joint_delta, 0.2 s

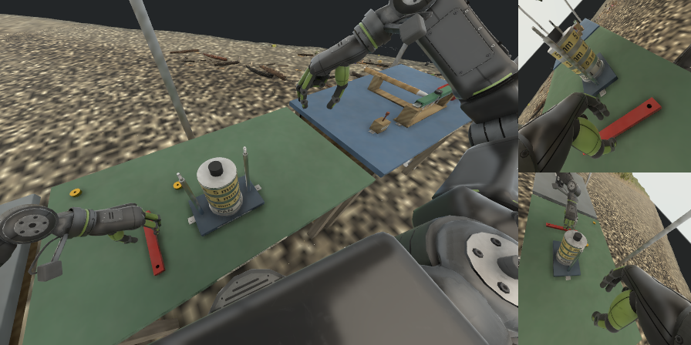R joints 92 75 -62 101 115 -87 -26, 415 -323 1054, 0 0 -100, 53 85 0, 47, tips 15 16 124, 24 78 125, 7 77 126, -10 40 66, -22 39 60. L joints 56 70 -71 116 99 -54 -45, 371 217 786, 1 1 -100, -17 99 1, 42, tips 15 -18 124, 24 -75 125, 6 -76 125, -10 -40 66, -21 -39 59. Torso joints 330. Base. Head -22 52. Camera 91 -29 1292, 57 -23 -79, -38 -93 0

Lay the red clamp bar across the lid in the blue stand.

R500500500500500500500499t500501500i500499500m500499500r500500499l501500499 L490497496499492510498498t500497500i500501500m500501500l500500500 B500500500 E501500
